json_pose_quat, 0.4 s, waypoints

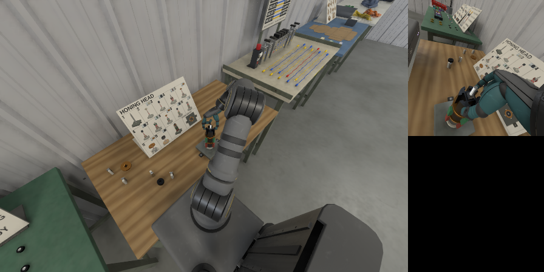R 316 -271 180, -24 24 -94, 72 70 0, 31, tips 12 9 105, 12 68 105, 6 36 62. Base. Camera -9 104 760, 42 -43 -80, -72 -70 0
{"arm": {"position": [0.316, -0.271, 0.180], "rotation": [0.159, -0.383, -0.908, -0.066], "gripper": 0.031, "thumb": [0.012, 0.009, 0.105], "index": [0.012, 0.068, 0.105], "middle": [0.006, 0.036, 0.062]}, "base": [0.000, 0.000, 0.000]}

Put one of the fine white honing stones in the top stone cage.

{"arm": {"position": [0.367, -0.254, 0.199], "rotation": [0.159, -0.382, -0.908, -0.066], "gripper": 0.015, "thumb": [0.013, 0.020, 0.104], "index": [0.013, 0.054, 0.104], "middle": [0.006, 0.037, 0.061]}, "base": [0.001, 0.000, 0.000]}
